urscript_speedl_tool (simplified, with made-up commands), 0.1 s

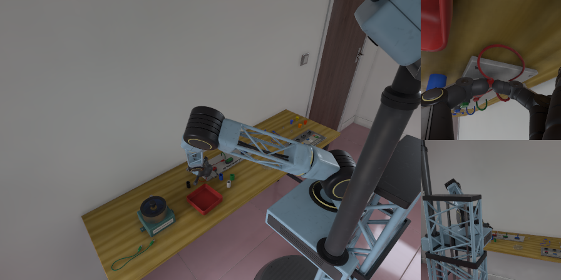R -71 1024 1084, 15 81 57, -88 -15 44, 4, tips 0 -16 158, 30 116 165, 0 12 160, -30 113 167. Base. Camera 1051, -3 59 81, 100 5 0

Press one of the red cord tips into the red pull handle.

speedl(in_tool([-0.025, 0.011, -0.044, 0.00, 0.00, 0.00]), a=5)
rq_move(255)
set_thumb([0.000, 0.000, 0.000])
set_index([0.000, 0.000, 0.000])
set_middle([0.000, 0.000, 0.000])
set_ring([0.000, 0.000, 0.000])
set_base([0.000, 0.000, 0.00])
